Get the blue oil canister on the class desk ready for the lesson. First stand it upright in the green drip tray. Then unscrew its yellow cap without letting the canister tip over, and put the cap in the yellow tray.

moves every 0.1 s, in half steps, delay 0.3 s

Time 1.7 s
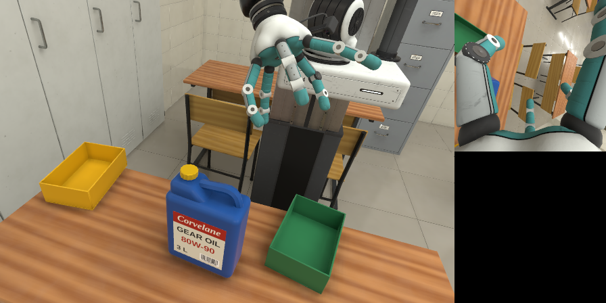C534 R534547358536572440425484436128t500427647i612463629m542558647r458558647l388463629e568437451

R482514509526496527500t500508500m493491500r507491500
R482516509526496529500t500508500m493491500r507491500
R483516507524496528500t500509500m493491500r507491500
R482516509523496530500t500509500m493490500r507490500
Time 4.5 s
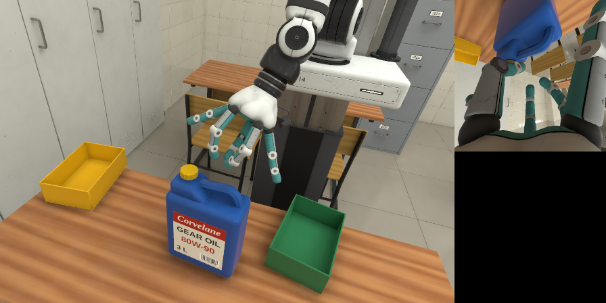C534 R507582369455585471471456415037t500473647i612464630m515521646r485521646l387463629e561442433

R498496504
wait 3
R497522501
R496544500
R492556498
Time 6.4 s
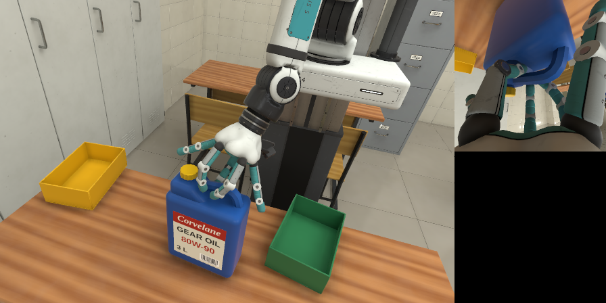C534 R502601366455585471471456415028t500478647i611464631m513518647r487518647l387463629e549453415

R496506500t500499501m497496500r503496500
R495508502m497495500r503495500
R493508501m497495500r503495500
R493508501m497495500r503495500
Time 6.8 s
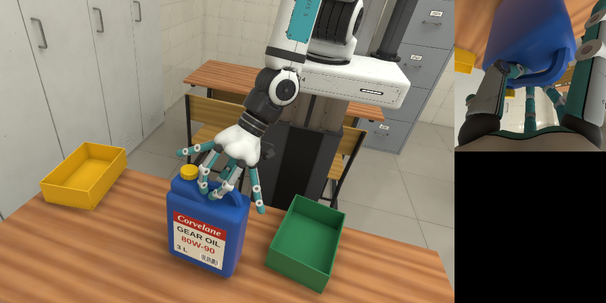C534 R501602366455585471470456415020t500479646i612464630m510513647r490513647l387463629e548453414

R491508500m496495499r504495499
Rm495494501r505494501
R489506499t500501500m494494497r506494497
Rt500513493i498501502m488486486r512486486l503501502
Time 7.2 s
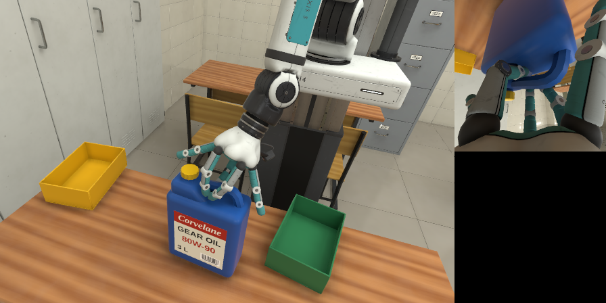C534 R502603366456585471470456415011t500482644i612464630m507509647r493509648l387463629e548454414

Rt500523484i495502504m482479475r517479475l506502505
Rt500524482i493502506m481481475r517479475l506502505
Rt500522484i493502505m481485481r517481479l506502505
R494498503i494502505r516482481l506502505
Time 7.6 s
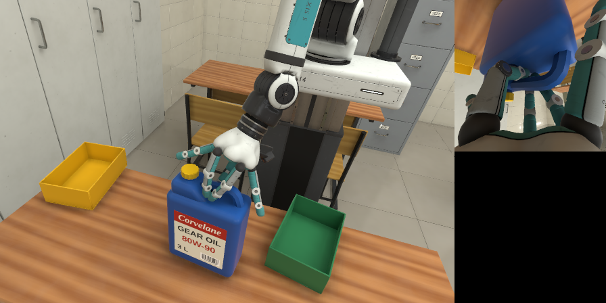C534 R501603365456585471470456415004t500484643i612464630m507504649r495504648l388463629e547455413

Ri494502505l506502505
Ri494502504l506502504
R495496502i495501503l506502504
R495484502l505502503
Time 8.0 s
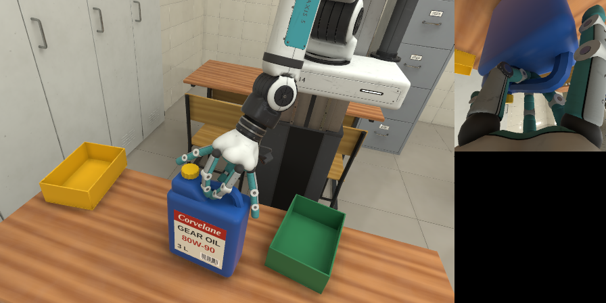C534 R501604365456585471470456415000t500489641i604466636m506497642r496500643l395465635e547455413

R496470500i493502504l505502503
R494450499r517482480l505502503
R497432501i493502504
R508404506499502502500t500524482i493502504l504501502
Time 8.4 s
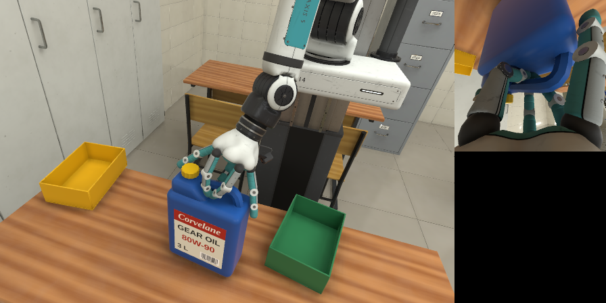C534 R501604366456585471470456415000t500488641i601467639m506497643r496501644l402468641e547455413

R514402507501504503500
R519414503501508503500
R521434502502512501500i493501504
R526440498500514500500
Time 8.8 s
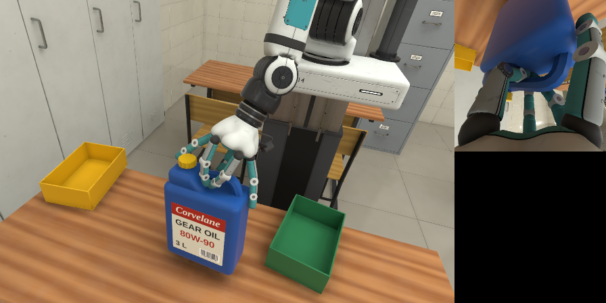C534 R500594365456585471470455416000t500487643i598469640m506497643r496501644l407470643e552448421

R540444496500522500500
R554448496502532501500
R563458496503536499500
R562470498503536499500
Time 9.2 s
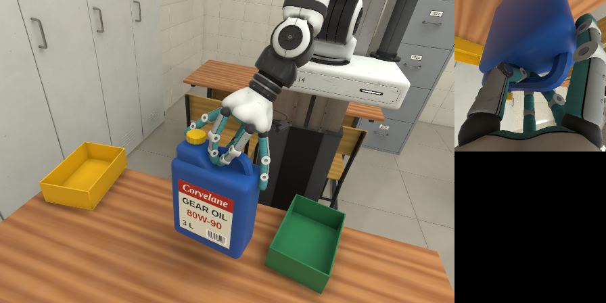C534 R504580365453585474463455419000t500487643i598469641m506497643r496501644l407470643e561442431

R559478499500536500500
R556482500500536500500
R557486503502536501500
R555488503502536501500
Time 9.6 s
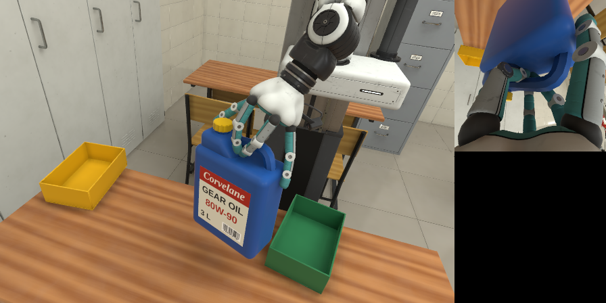C534 R515574364449585487445455430000t500487643i598469641m506497643r496501644l407470644e568441433

R555486506503536499500
R554484508501534498500l503501501
R554486508501534498500
R552486509503536499500
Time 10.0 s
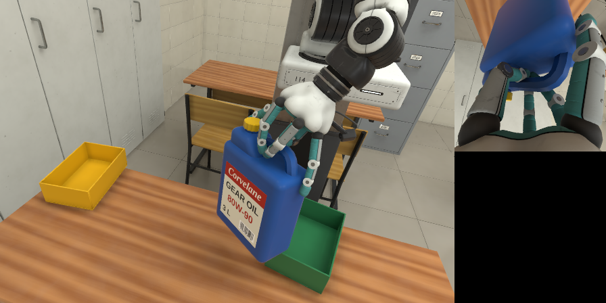C534 R526573364446584499430455445000t500487643i598469641m506497643r496501644l407470644e571442429

R549486510503536499500
R548484511500536500500
R547484513500536500500
R546486515503536499500
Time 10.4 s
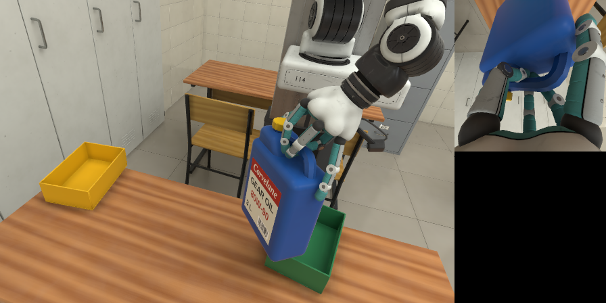C534 R538573365449585514417455467000t500486643i598469641m506497643r496501644l408470644e574443424

R545486517503536499500
R545486517501536498500
R543484518501536498500
R540484518501536498500
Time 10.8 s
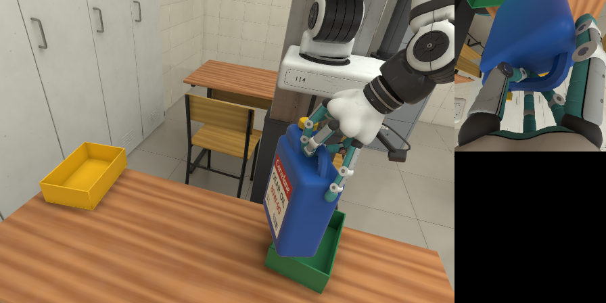C534 R547573368453584525412454488000t500487643i598469641m506497643r496501644l408471643e576445421

R537484519501534498500
R536484518501532498500
R532484517501528498500
R527486517501524498500
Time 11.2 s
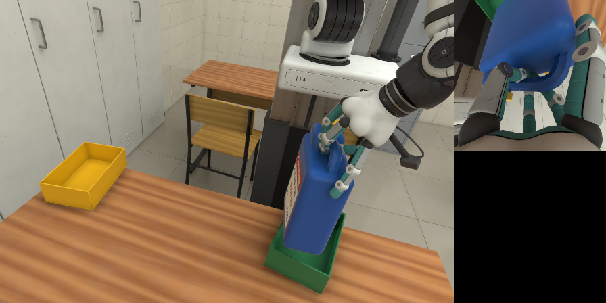C534 R557573371461584537412455511000t500486643i598469641m506497643r496501644l408471643e578446418

R520486513499520497500
R514484512499516497500
R512482508501512498500
R508484506501510498500
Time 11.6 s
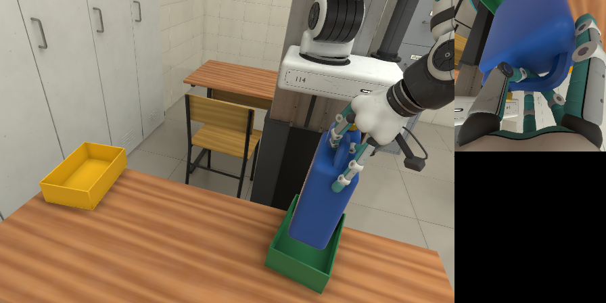C534 R565573376471584545417454532000t500486643i598469641m506497643r496501644l408471643e579446418

hold
R502484501
R500484500500500496500
hold
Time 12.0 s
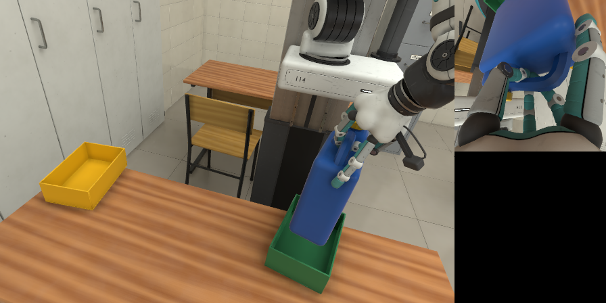C534 R568573378476584548420454540000t500486643i598469641m506497643r496501644l408471643e579446418

R500484500
hold
hold
hold
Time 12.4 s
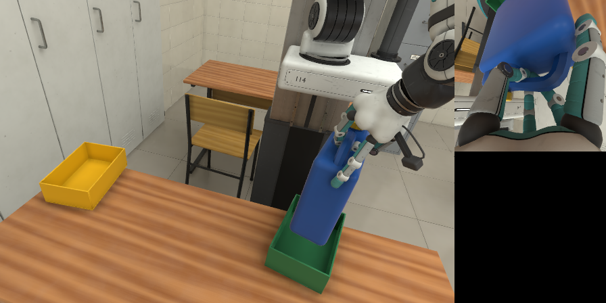C534 R568574378477585548420455541000t500486643i598469641m506497643r496501644l408471643e578446418

R501484503
hold
hold
hold
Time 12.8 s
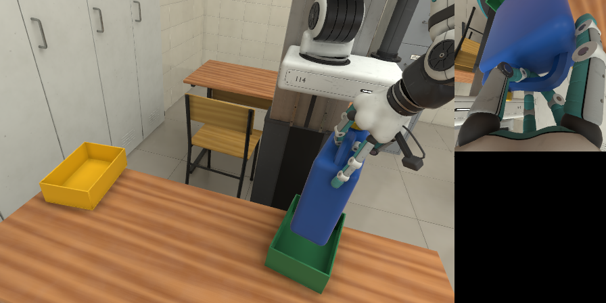C534 R568574378477585548420455541000t500486643i598469641m506497643r496501644l408471644e578446418

hold
R498500495501498498500
R498520490501496498500
R498542490499494497500
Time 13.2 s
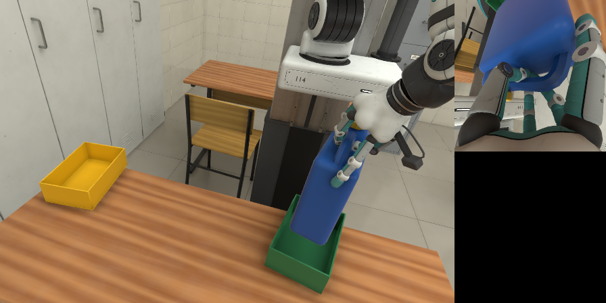C534 R568574378477585548420455541000t500486643i598469641m506497643r496501644l408471644e578446418

R500554496499496497500
R499560502
R499558502
R499548502
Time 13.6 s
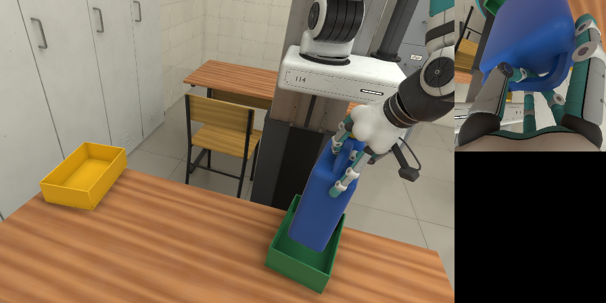C534 R568580377476585548419455539000t500486643i598469641m506497643r496501644l408471644e579449413

R500534500
R499520497
R495522497498500499500t500519487i495501503m487488487r513486486
R491512491t500507496i498500501m495496496r505495496l501500500
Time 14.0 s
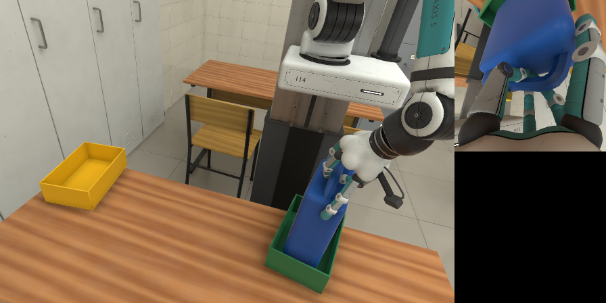C534 R568596377476584548419455538000t500486643i598469641m506496642r496501644l408471644e579457402

R492502489t500499501i500501500m500500499r499500500l501499501
R497496489t500499500i501500500m499500499
Rm499499499r500499499
Rl503499501
